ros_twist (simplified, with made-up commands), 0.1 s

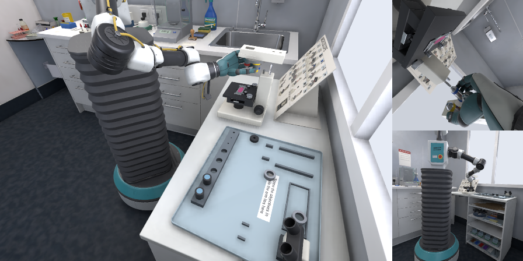R 434 -473 1075, 66 -72 19, 74 68 0, 57, tips 16 12 125, 22 83 125, 5 83 125, -12 92 122, -28 104 103. Base. Camera -28 -1062 1382, 27 71 -65, 93 -37 -3

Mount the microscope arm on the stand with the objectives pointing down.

twist: {linear: {x: 0.000, y: 0.000, z: 0.000}, angular: {x: 0.00, y: 0.00, z: 0.00}}
gripper: {position: 0.042}
thumb: {thumb_x: 0.000, thumb_y: 0.000, thumb_z: 0.000}
index: {index_x: 0.000, index_y: 0.000, index_z: 0.000}
middle: {middle_x: 0.000, middle_y: 0.000, middle_z: 0.000}
ring: {ring_x: 0.000, ring_y: 0.000, ring_z: 0.000}
little: {little_x: 0.000, little_y: 0.000, little_z: 0.000}
cmd_vel: {linear: {x: 0.023, y: 0.126}, angular: {z: 0.11}}
